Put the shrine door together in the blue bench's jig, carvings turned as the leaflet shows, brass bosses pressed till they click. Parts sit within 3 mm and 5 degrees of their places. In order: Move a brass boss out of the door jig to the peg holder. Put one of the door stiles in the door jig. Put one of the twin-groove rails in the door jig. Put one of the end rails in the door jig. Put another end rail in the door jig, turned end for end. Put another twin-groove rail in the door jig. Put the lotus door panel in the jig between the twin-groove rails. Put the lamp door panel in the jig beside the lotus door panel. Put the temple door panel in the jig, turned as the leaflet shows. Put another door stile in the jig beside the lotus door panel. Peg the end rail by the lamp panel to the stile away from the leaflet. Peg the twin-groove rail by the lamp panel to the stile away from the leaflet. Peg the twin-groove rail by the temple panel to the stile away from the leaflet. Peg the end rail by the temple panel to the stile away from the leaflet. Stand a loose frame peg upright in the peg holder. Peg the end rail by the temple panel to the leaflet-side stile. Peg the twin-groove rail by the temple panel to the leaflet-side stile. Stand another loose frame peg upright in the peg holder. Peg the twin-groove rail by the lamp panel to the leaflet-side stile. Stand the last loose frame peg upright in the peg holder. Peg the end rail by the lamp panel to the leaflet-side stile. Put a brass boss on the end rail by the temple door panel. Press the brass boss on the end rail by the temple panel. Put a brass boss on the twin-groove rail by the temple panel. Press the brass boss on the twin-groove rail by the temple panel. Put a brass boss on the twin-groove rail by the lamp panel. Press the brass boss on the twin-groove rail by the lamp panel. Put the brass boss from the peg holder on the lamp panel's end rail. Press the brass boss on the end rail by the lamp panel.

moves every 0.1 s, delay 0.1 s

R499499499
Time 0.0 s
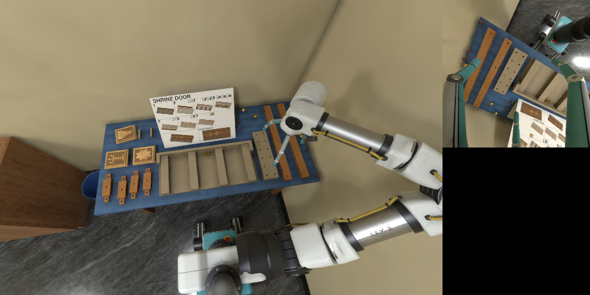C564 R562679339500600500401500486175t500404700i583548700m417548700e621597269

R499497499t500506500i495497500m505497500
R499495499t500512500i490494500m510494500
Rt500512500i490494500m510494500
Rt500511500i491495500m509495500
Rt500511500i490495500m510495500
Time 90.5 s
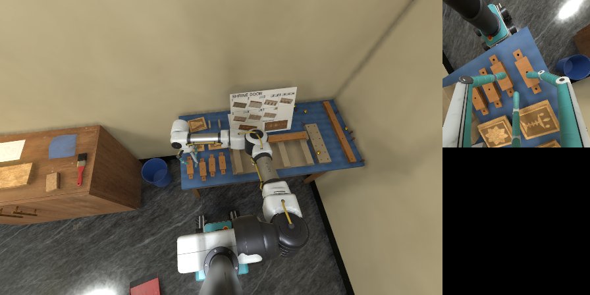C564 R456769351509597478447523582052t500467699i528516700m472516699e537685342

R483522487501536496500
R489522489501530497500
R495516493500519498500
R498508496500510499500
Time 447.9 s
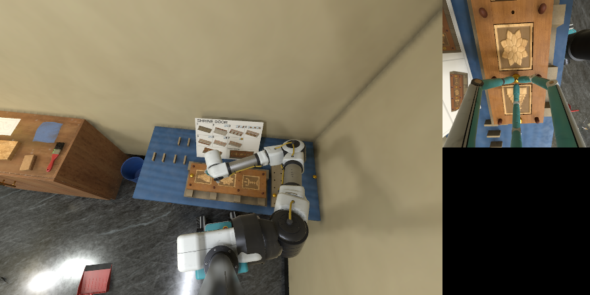C564 R491783335500600500437500422007t500490699i508505699m492505699e580693335

Rt500504500i496498500m504497500
Ri496498500m504498500
Rt500504500i496497500
R499502499m503498500
R499506499t500505500
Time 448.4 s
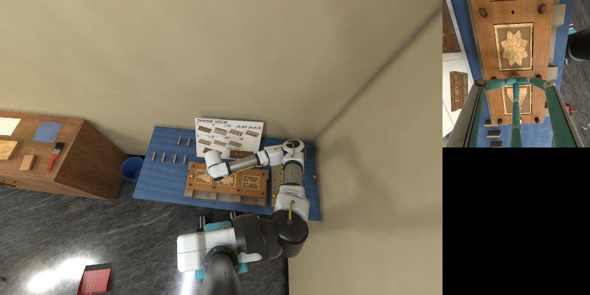C564 R491783335500600500437500422000t500493699i505503700m495503700e580693335

R499510499t500504498i493496497m507496497
R499511499t500505498i492495497m508495497
R499511499t500508497i488493495m512493495
R500513499
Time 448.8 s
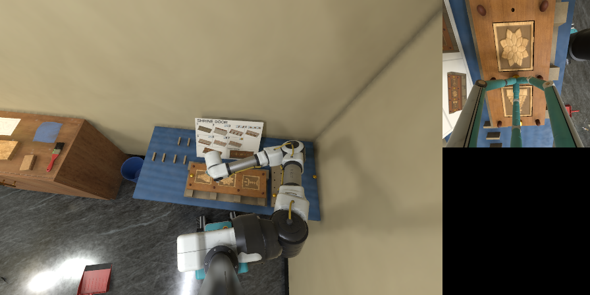C564 R490785335500600500437500422000t500494699i505503700m495502700e579694335

R500513500
R501513500
hold
hold
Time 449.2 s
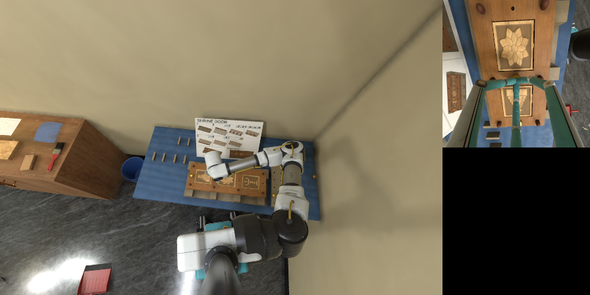C564 R490786336500600501437500422000t500494699i506502699m496502699e579695336

R501506499
R501499499t500506498i491495497m508495497
R500489499t500502499i497498499m503498499
R500479499t500499500i501500500m500500499
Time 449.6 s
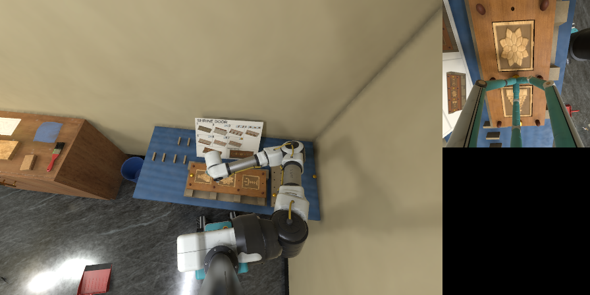C564 R491785335500600500437500422000t500495699i505503699m495503700e580694335

R499475498t500496500i504502500m496502500
R500477498t500491500i508505500m492505500
R500485498t500486500i512507500m488507500
Ri509506500
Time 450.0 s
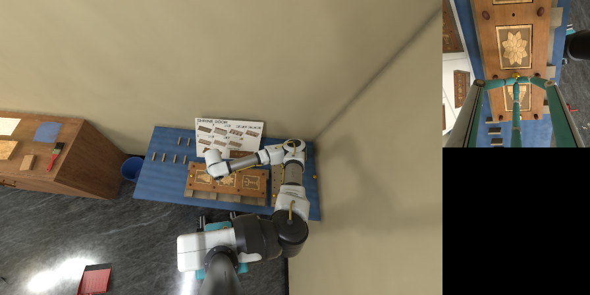C564 R491778335500600500437500422012t500487699i511506699m489506700e581691336

Rt500495500
hold
hold
B500501499
B498506490
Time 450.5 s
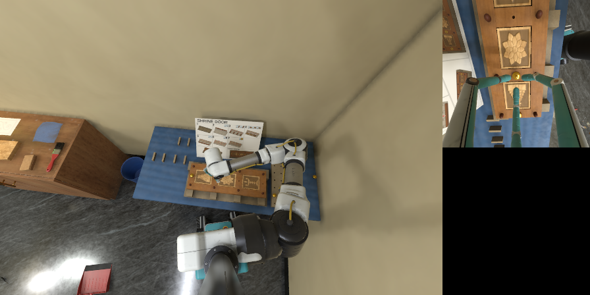C564 R491777335500600500437500422029t500479699i518510700m482510700e581690336

B495515473
B493526456
B492534445
B491537440
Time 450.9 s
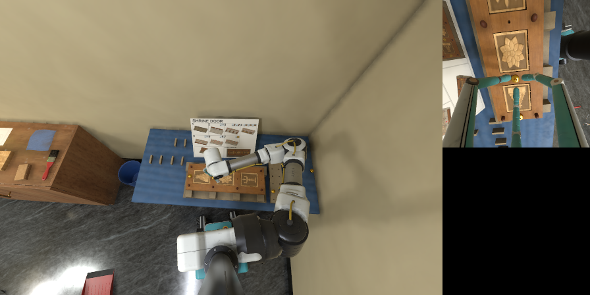C564 R488777334500600500437500422029t500479699i518510700m482510700e575691333

B491534443
B492528452
B494518467
R505500501 B498507485
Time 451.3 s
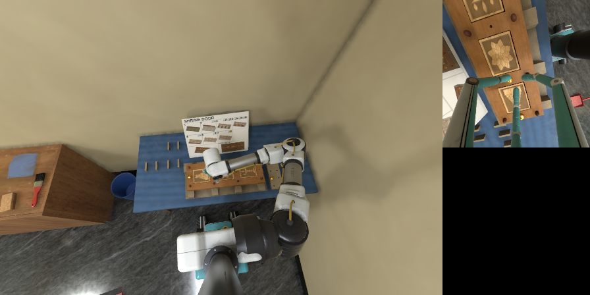C564 R491777335501600500437501422029t500479699i518510700m482510700e583691336

hold
hold
hold
hold
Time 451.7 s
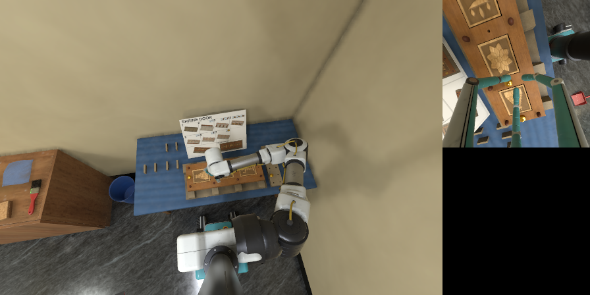C564 R492777335500600500437500422029t500479699i518510700m482510700e582690335

hold
hold
hold
hold
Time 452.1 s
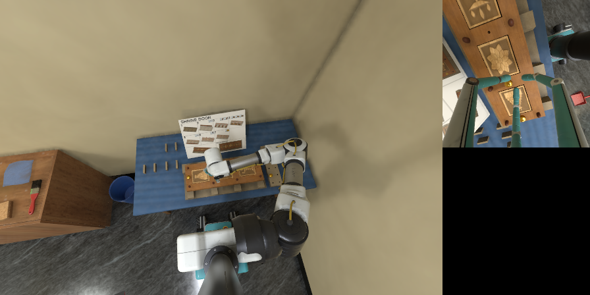C564 R491777335500600500437500422029t500479699i518510700m482510700e580691336

hold
hold
R510500503500503500500
R521501507501507499500
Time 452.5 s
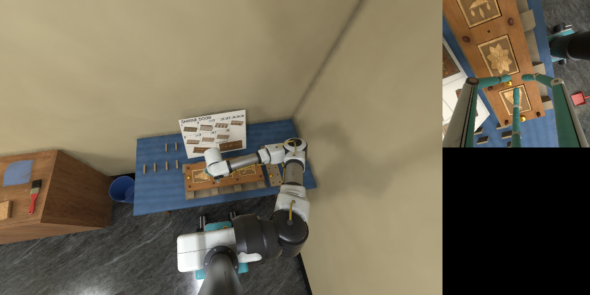C564 R492777335500600500437500423029t500479699i518510700m482510700e582690336

R537502512502512499500
R548502516502516499500
R556503519502519499500
R559503520502520499500
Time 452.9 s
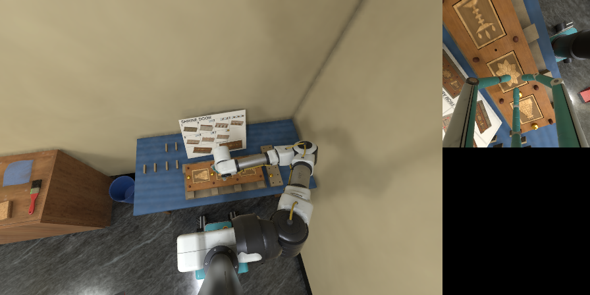C564 R507778341501600502425502434029t500479699i518510700m482510700e595689330

R560503521502520499500
R561503522502520498500
R561503522502521498500e540484472
R561503521503521498500e537483472
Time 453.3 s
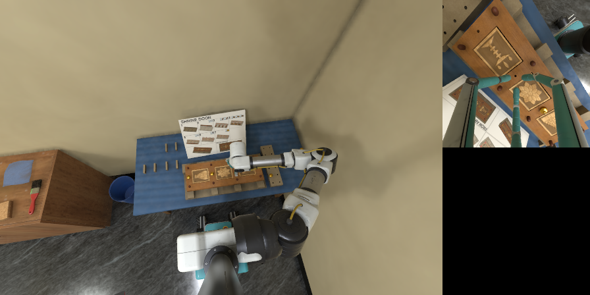C564 R527780349503600503411504455029t500479699i518510700m482510700e609685320

R561503521503521498500
R562503521503520498500
R562503522502520499500
R562503522502521499500
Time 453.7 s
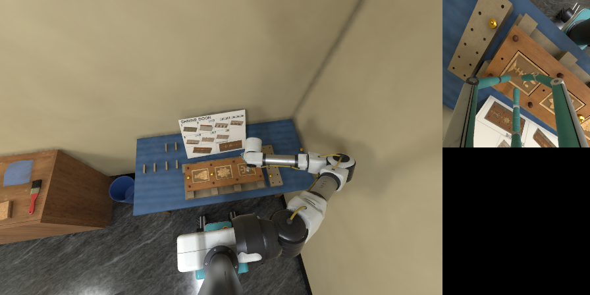C564 R548781357506600505403507478029t500479699i518510700m482510700e620680311

R561503522502521498500
R561503522503521498500
R561503522503520498500
R562503521503520498500
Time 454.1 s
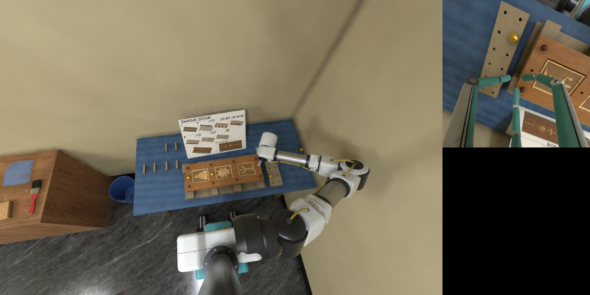C564 R570783365509599506400509503029t500479699i518510700m482510700e626676304

R561502522503520498500e511490486
R561502522502521498500e508491490
R561503522502521499500e506494492
R562503522502521499500e504497494
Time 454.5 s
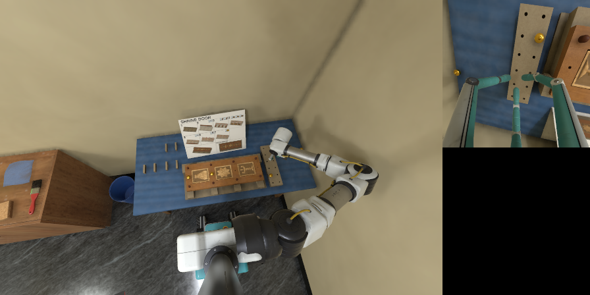C564 R591784373512599505404510527029t500479699i518510700m482510700e629673300

R561503522503520498500e502496498
R561502521503520498500e500499501
R561502522503521498500
R561503521503521498500
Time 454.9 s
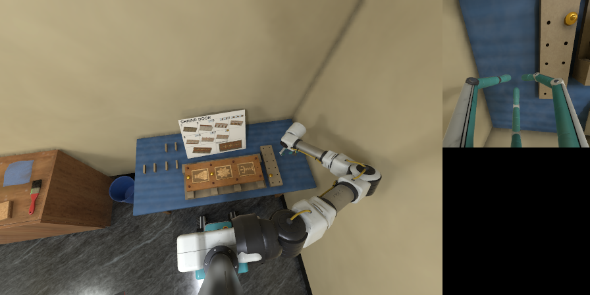C564 R612786381514599505414510549029t500479699i518510700m482510700e629673299

R560505521503522498500
R557508521503522498500
R550514518503520498500
R541519513502516498500
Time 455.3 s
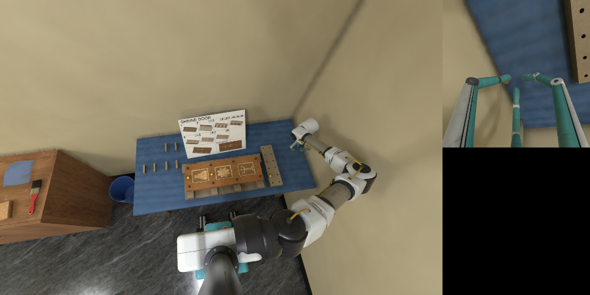C564 R632789388517599503429510570029t500479699i518510700m482510700e626676303

R528523508502512498500
R517521504501508499500
R508515501501505499500
hold
